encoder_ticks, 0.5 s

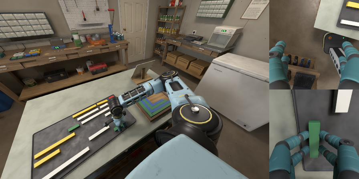R joints 71 59 -98 120 69 -74 73, 376 -205 26, 0 0 -100, 99 -15 0, 16, tips 19 -16 130, 19 16 131, -19 16 131, -19 -17 130. L joints 71 82 -46 108 -84 114 -64, 393 412 303, 0 0 -100, 0 -100 0, 112, tips 19 66 131, 19 -66 131, -19 -66 131, -19 66 131. Torso joints 728. Base. Head -47 42. Camera 110 -61 615, 50 -55 -67, -73 -68 0
2856,2719,933,3413,2829,1203,2880,16,19,-16,130,19,16,131,-19,16,131,-19,-17,130,2858,2985,1519,3274,1087,3349,1316,112,19,66,131,19,-66,131,-19,-66,131,-19,66,131,728,0,0,2048,1510,2526

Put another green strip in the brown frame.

2914,2822,978,3476,2908,1147,2726,1,19,-4,126,19,-3,122,-19,-1,123,-19,1,123,2858,2986,1519,3275,1087,3349,1316,112,19,66,131,19,-66,131,-19,-66,131,-19,66,131,728,0,0,2048,1511,2526
